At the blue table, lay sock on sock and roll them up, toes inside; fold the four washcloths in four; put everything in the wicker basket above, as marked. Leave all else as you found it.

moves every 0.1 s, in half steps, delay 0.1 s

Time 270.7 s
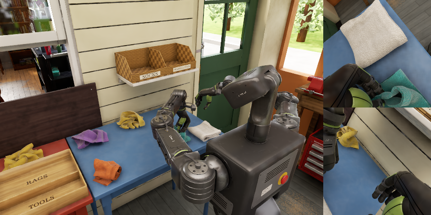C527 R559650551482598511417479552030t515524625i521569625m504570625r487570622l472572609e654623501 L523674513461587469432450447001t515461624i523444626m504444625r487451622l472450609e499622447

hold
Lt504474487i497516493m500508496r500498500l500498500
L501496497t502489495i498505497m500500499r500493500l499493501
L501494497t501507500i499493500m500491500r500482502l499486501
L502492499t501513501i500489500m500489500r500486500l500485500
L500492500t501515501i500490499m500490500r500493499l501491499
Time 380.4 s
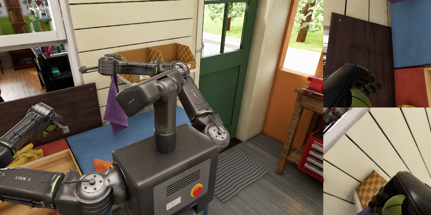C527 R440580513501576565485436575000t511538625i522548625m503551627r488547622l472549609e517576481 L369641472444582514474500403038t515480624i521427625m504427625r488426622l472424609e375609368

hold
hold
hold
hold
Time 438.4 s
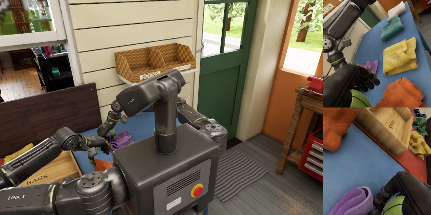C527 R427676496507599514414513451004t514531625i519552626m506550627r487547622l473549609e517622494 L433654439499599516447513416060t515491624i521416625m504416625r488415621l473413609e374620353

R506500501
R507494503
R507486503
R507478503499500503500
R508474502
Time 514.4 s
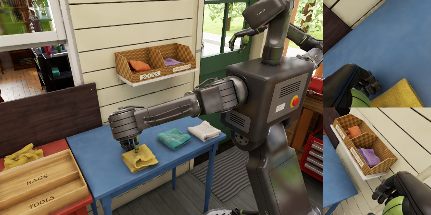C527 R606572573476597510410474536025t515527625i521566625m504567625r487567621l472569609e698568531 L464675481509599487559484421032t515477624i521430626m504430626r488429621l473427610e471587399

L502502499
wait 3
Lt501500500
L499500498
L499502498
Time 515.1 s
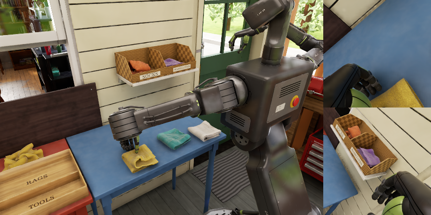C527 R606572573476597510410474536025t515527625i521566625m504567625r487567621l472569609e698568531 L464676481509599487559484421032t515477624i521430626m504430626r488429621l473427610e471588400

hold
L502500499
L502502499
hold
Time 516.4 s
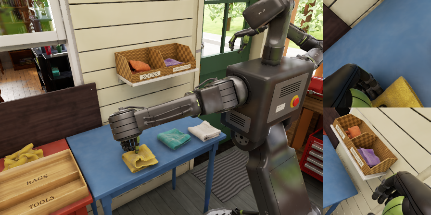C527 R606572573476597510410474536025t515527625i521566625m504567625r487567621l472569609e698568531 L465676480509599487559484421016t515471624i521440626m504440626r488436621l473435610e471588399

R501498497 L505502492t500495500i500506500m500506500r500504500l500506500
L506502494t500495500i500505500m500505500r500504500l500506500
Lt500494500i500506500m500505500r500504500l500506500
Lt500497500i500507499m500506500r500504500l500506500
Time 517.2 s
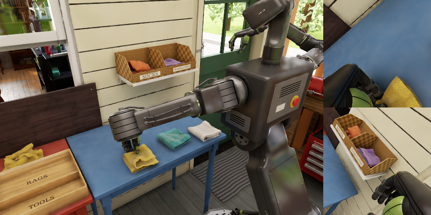C527 R606572573476597510410474536025t515527625i521566625m504567625r487567621l472569609e698568531 L465676479509599487559484421005t516470626i521450625m504449626r488449622l473450609e472587398

Lt503462483i498517492m501509495
hold
hold
L500498496t504464484
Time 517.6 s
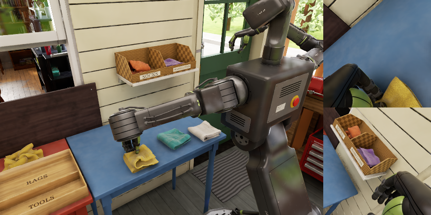C527 R606572573476597510411474536025t515527625i521566625m504567625r487567621l472569609e698568531 L466676479509599487559484421002t515467625i520450625m505450625r488452622l473451609e472587398

L501492497503500501500
L501484497
L501476494504500502500m500510495
L503472493505500504500
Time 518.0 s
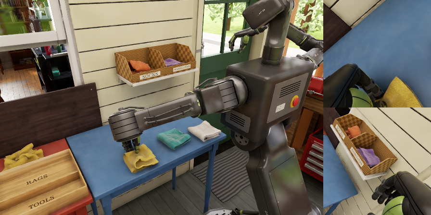C527 R606572573476597510410474536025t515527625i521566625m504567625r487567621l472569609e698568531 L465674478509599488559485421001t516466625i522450626m505449625r488452622l473451609e472586396

L505472492505500504500i497519491
L506474491504500502500
L507476493504500502500
L503480493504500502500
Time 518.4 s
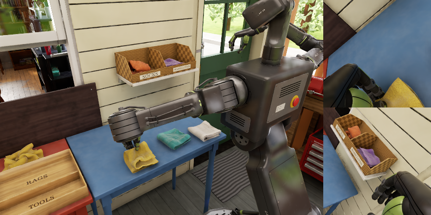C527 R606572573476597510410474536025t515527625i521566625m504567625r487567621l472569609e698568531 L466669477507599491559489420001t516466625i522450626m505449626r488452622l473451609e473584393

L504484495504500502500
hold
hold
hold
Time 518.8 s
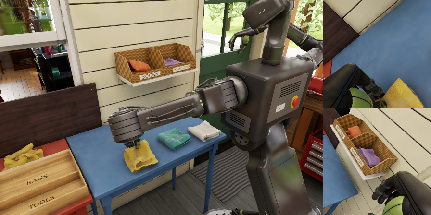C527 R606572573476597510410474536025t515527625i521566625m504567625r487567621l472569609e698568531 L467666476505600493560492420001t516466625i522450626m505449626r488452622l473451609e473583391

hold
L502494496
L503490493
L506482491501500502500
L508476490502500503500
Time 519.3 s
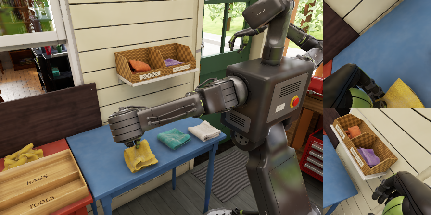C527 R606572573476597510410474536025t515527625i521566625m504567625r487567621l472569609e698568531 L467665476505600494560492420001t516466625i522450626m505449626r488452622l473451609e474582389

L509470487504500502500
L510464486504500502500
L510456489504500502500
L510450494504500502500
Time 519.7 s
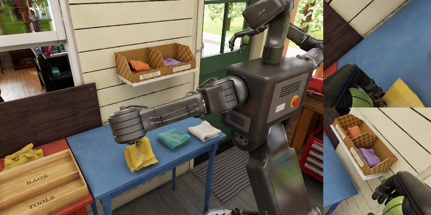C527 R606572573476597510410474536025t515527625i521566625m504567625r487567621l472569609e698568531 L469657473503600496560496420001t516465625i522450626m505449626r488452622l473451609e476579384

L511448498
L510448501501502502500
L510448501504502502500t503465484
L510446501
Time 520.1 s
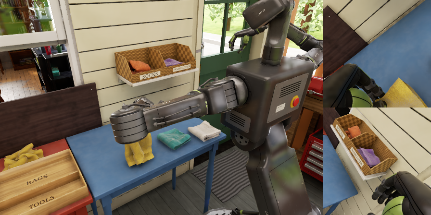C527 R606572573476597510410474536025t515527625i521566625m504567625r487567621l472569609e698568531 L471647474501600498559498420001t516465625i522450626m505449626r488453622l473451609e477577382

L511448502501502502500
L510450505501502502500
L511450510503502501500
L512452511503502501500
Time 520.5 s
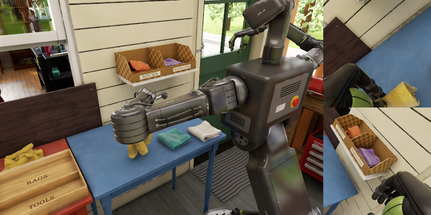C527 R606572573476597510410474536025t515527625i521566625m504567625r487567621l472569609e698568531 L473637475500600500559500419001t516465625i522450626m505449626r488453622l473451609e478575379

L513452513
L511452517503500501500
L511454521504500502500
L513456525
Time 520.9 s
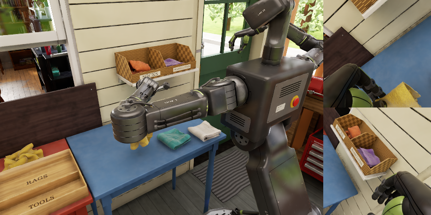C527 R606572573476597510410474536025t515527625i521566625m504567625r487567621l472569609e698568531 L475626478499600502558502419001t516465625i522450626m505449626r488453622l473451609e478575381

L513456527501502502500
L511456529
L508460528503500501500
L509466525503500501500
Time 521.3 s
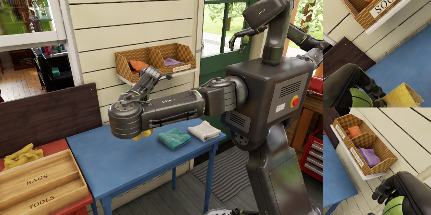C527 R606572573476597510410474536025t515527625i521566625m504567625r487567621l472569609e698568531 L477617485498600502557503418001t516465625i522449626m505449626r488453622l473451609e474576388

L508472521
L506478517e489494524
L506484513501500502500
L504490507
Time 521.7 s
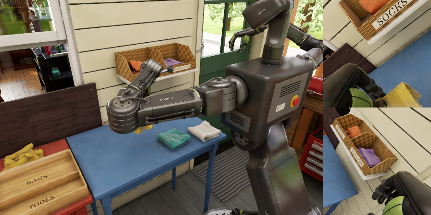C527 R606572573476597510410474536025t515527625i521566625m504567625r487567621l472569609e698568531 L478612490497600503557504418001t516465625i522449626m505449626r488453622l473451609e472576394

hold
L500496500
hold
L501498497
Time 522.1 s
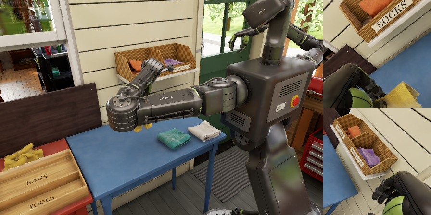C527 R606572573476597510410474536025t515527625i521566625m504567625r487567621l472569609e699568531 L479611491497600504557505418001t516465625i522449626m505449626r488453622l473451609e471575396

hold
L501498497
R501498497
hold
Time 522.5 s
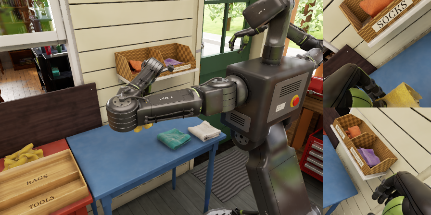C527 R606572573476597510410474536025t515527625i521566625m504567625r487567621l472569609e699568531 L479611491497600504557505418001t516465625i522449626m505449626r488453622l473451609e471575396

hold
hold
hold
hold
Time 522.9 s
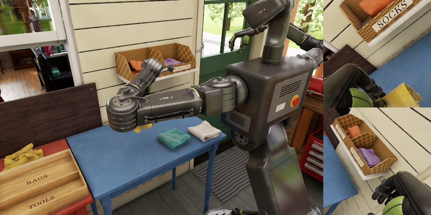C527 R606572573476597510410474536025t515527625i521566625m504567625r487567621l472569609e699568531 L479611491497600504557505418001t516465625i522449626m505449626r488453622l473451609e471575396

hold
hold
hold
hold
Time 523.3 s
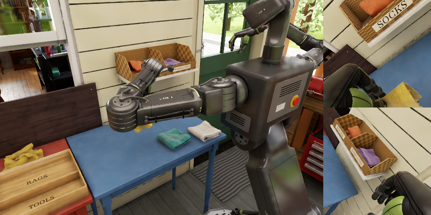C527 R606572573476597510410474536025t515527625i521566625m504567625r487567621l472569609e699568531 L479611491497600504557505418001t516465625i522449626m505449626r488453622l473451609e471575396

hold
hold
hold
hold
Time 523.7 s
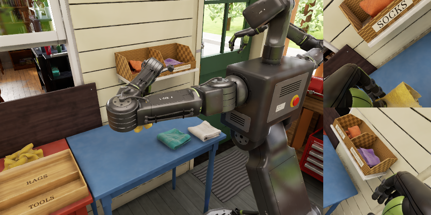C527 R606572573476597510410474536025t515527625i521566625m504567625r487567621l472569609e699568531 L479611491497600504557505418001t516465625i522449626m505449626r488453622l473451609e471575396

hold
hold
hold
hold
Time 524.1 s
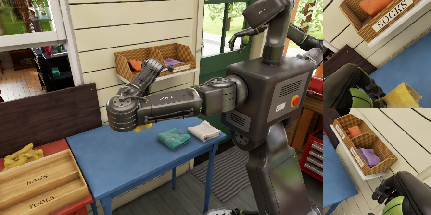C527 R606572573476597510410474536025t515527625i521566625m504567625r487567621l472569609e699568531 L479611491497600504557505418001t516465625i522449626m505449626r488453622l473451609e471575396

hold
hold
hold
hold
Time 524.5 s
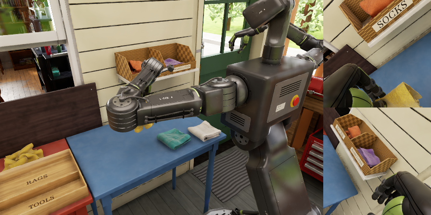C527 R606572573476597510410474536025t515527625i521566625m504567625r487567621l472569609e699568531 L479611491497600504557505418001t516465625i522449626m505449626r488453622l473451609e471575396

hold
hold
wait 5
L503494501
L506488501
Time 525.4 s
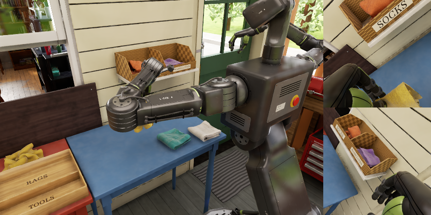C527 R606572573476597510410474536025t515527625i521566625m504567625r487567621l472569609e699568531 L479611491497600504557505418001t516465625i522449626m505449626r488453622l473451609e471575396

L508482505503502501500
L512476507
L516470511
L520466513503500501500
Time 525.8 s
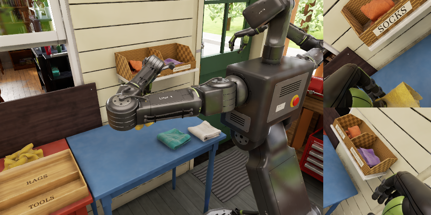C527 R606572573476597510410474536025t515527625i521566625m504567625r487567621l472569609e699568531 L480608492497600505557506418001t516465625i522449626m505449626r488453622l473451609e471575397

L522460517504502502500
L525456520504502502500
L529450524504502502500
L534446528504502502500e493480556
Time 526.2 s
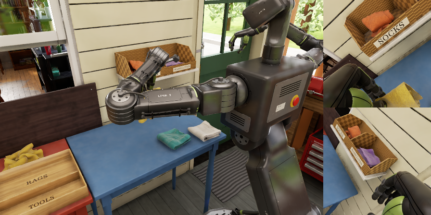C527 R606572573476597510410474536025t515527625i521566625m504567625r487567621l472569609e699568531 L485599497495600507556509417001t516465625i522449626m505449626r488453622l473451609e468573407

L537446531504502502500e495472560
L538448533504502502500
L541450535504502502500
L541454535504502502500
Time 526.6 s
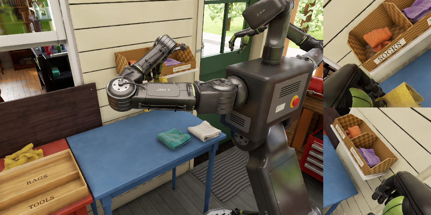C527 R606572573476597510410474536025t515527625i521566625m504567625r487567621l472569609e698568531 L492589503494599510554512417001t517465625i522449626m505449626r488453622l473451609e468568417

L543456537504502502500
L545458538504500502500
L547460541504500502500
L551460543504500502500
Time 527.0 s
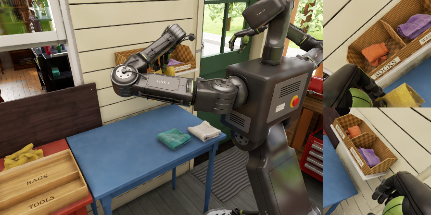C527 R606572573476597510410474536025t515527625i521566625m504567625r487567621l472569609e698568531 L501579512492599512554515417001t517465625i522449626m505449626r488453622l473451609e469563433

L552462545504500502500
L552464545504500502500
L551466546504500502500e534464561
L551468546e538456552
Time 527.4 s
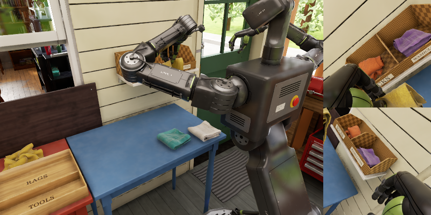C527 R606573573476597510410474536025t515527625i521566625m504567625r487567621l472569609e699568531 L514571524490598515553518417001t517465625i522449626m505449626r488453622l473451609e477554452

L549474547506500501500e540454544
L547478548e541464545
L541482550504500502500e540478548
L539490553504500502500e543486549
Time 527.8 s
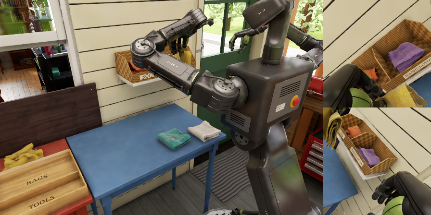C527 R606572573476597510411474536025t515527625i521566625m504567625r487567621l472569609e699568531 L523566534489598517553520418001t517465625i522449626m505449626r488453622l473451609e484547460

L536494560504500502500
L532492565506500501500
L526494571506500501500
L518496574504498502500
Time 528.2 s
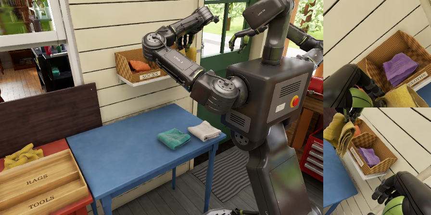C527 R606573573476597510410474536025t515527625i521566625m504567625r487567621l472569609e698568531 L531564548488597519553523418001t517465625i522449626m505449626r488453622l473451609e494544470

L505496568505498504500
L492498562507498503500
L481502555507498503500
L475502549507498503500
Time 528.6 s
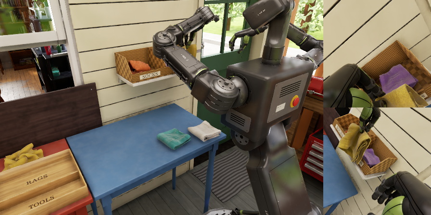C527 R606573573476597510411474536025t515527625i521566625m504567625r487567621l472569609e698568531 L533564565485597521554526420001t517465625i522449626m505449626r488453622l473451609e503545479

L472506546507500503500e517506515
L475510542507500503500
L476508537
L478508533504498502500
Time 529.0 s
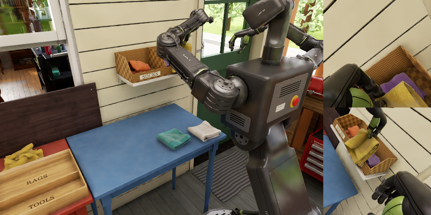C527 R606572573476597510410474536025t515527625i521566625m504567625r487567621l472569609e698568531 L527566577483595525554530421001t517464625i522449626m505449626r488453622l473451609e507547483

L483506525
L484506520504500502500
L489504512
L492502505503500501500
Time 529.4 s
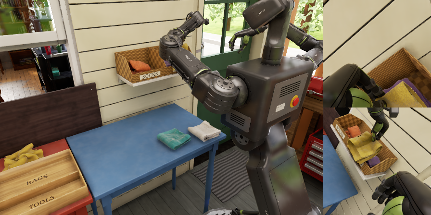C527 R606573573476597510411474536025t515527625i521566625m504567625r487567621l472569609e698568531 L523568583482595526554532422001t517464625i522449626m505449626r488453622l473451609e509549485

L496498500
hold
hold
hold
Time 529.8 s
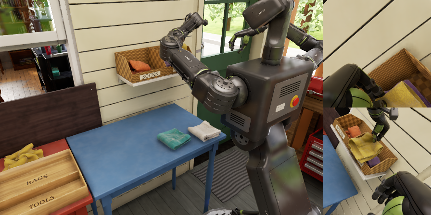C527 R606572573476597510411474536025t515527625i521566625m504567625r487567621l472569609e698568531 L523568584481594527554533422001t517464625i522449626m505449626r488453622l473451609e509550485

hold
hold
L497498495
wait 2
L500496496
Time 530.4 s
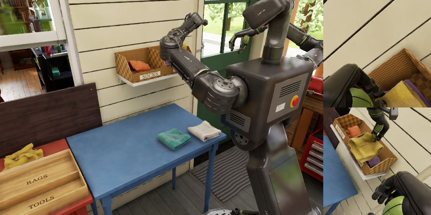C527 R606572573476597510411474536025t515527625i521566625m504567625r487567621l472569609e698568531 L522568584481594527554533422001t517464625i522449626m505449626r488453622l473451609e509550485

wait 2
L497498499
L493500504
L489504512501500502500
L484506520504500502500
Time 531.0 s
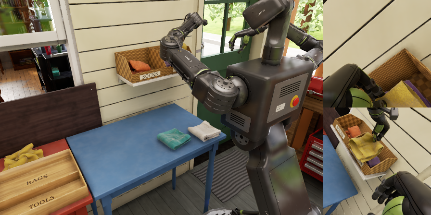C527 R606572573476597510411474536025t515527625i521566625m504567625r487567621l472569609e698568531 L522569585481594527554533422001t517464625i522449626m505449626r488453622l473451609e509550485

L481510526505500504500
L481512529505500504500
L478514528
L478514528504500502500
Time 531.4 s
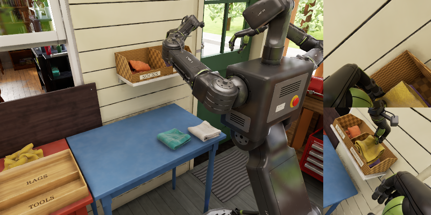C527 R606573573476597510411474536025t515527625i521566625m504567625r487567621l472569609e698568531 L518571591479593530553536423001t517464625i522449626m505449626r488453622l473451609e512552488

L478514528508500505500
L479516527508500505500
L478518526508500505500
L478520526508500505500
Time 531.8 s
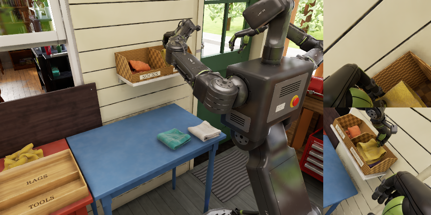C527 R606573573476597510410474536025t515527625i521566625m504567625r487567621l472569609e698568531 L513575598477592533552540425001t517464625i523449626m505449626r488453622l473451609e516556490

L480524525508500505500
L483524522508500505500
L486524519505500504500
L487520513505500504500
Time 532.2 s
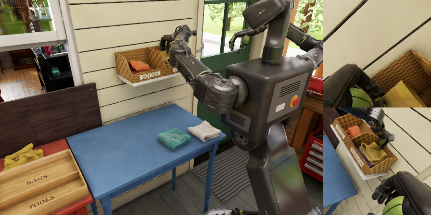C527 R606572573476597510411474536025t515527625i521566625m504567625r487567621l472569609e698568531 L509580605474589537551545427000t517464625i523448626m505449626r488453622l473451609e520560493

L493514507
L494510502504500502500
hold
hold
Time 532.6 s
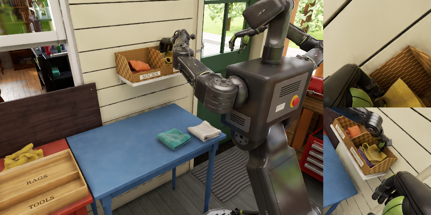C527 R606573573476597510411474536025t515527625i521566625m504567625r487567621l472569609e698568531 L507584608472588539550548428000t517464625i523448626m505448626r488453622l473451609e523563495

hold
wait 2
L503504493498500497500
L504512491495498496500
L504514491495498496500
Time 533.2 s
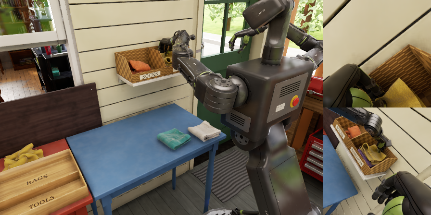C527 R606572573476597510411474536025t515527625i521566625m504567625r487567621l472569609e698568531 L507585608473588539550547428000t517464625i523448626m505448626r488453622l473451609e523563495

L502512489495500496500
L501508490
hold
hold
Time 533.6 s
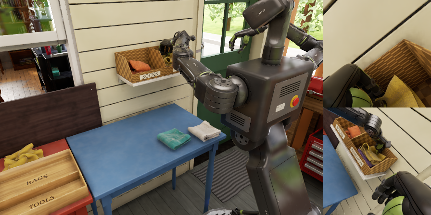C527 R606573573476597510411474536025t515527625i521566625m504567625r487567621l472569609e698568531 L508588607475590536552544426000t517464625i523448626m505449626r488453622l473451609e523564495

hold
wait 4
Lt502470487i497518492m500509495r500499500l499498501
L498496494t500485494i498505497m500499498r499492501l497491501
L498494494t499504499i499490500m500486500r499480502l499484501
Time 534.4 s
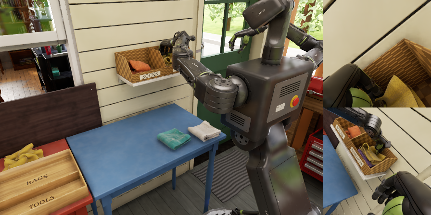C527 R606573573476597510411474536025t515527625i521566625m504567625r487567621l472569609e698568531 L508588607475590536552544426001t516463625i520447626m504448626r487450622l472448610e523564495

L498492494t499510500i500486500m500489500r500486500l500483500
Lt499513500i500484499m500487499r501493499l501490499
Lt500509500i500492499m500494499r501496499l501494499
L500496496t500503500i500498499m500497500
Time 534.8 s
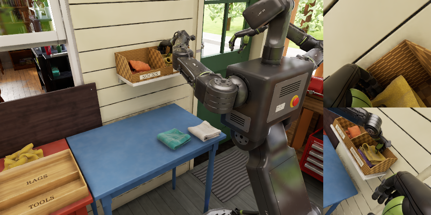C527 R606572573476597510411474536025t515527625i521566625m504567625r487567621l472569609e698568531 L508587607475590536552544426028t515474624i521431625m504432625r488435622l472432609e523564495

Lt500499500i500502500r500497500
hold
hold
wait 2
R497500495499498498500t500497500i500503500m500503500r500503501l500504500 L500492493
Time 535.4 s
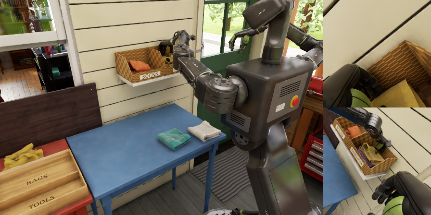C527 R606572573476597510411474536025t515527625i521566625m504567625r487567621l472569609e698568531 L508587607475590536552544426026t515474624i521433625m504432625r488432622l472430609e523564495

R496502493499496498500i500504500m500504500r500504500 L501486490
R496504493501494497500t500497500 L501478490
R492508491501492497500 L501470490e508478497
R490512488500490496500 L504462488e506476498
